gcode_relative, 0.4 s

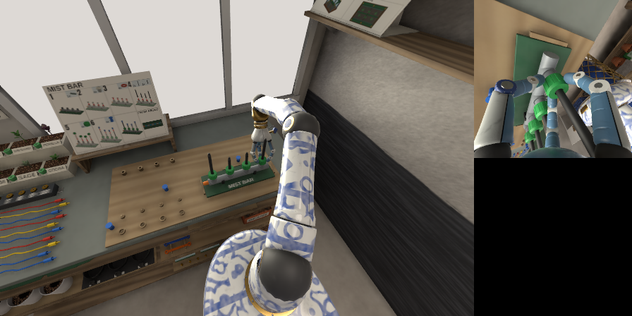R 519 -179 853, -44 8 -90, -88 18 45, 37, tips 0 -24 146, 24 14 147, -24 13 147. Base. Camera 14 125 1515, 62 -22 -75, -34 -94 0

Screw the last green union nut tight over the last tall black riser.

G91 G1 X-1.0 Y-1.1 Z0.0 A0.0 B0.1 C-6.1 S18.6
M100 (thumb) 0.0 6.2 -1.7
M100 (index) -7.1 -3.8 -3.5
M100 (middle) 7.1 -4.0 -3.4
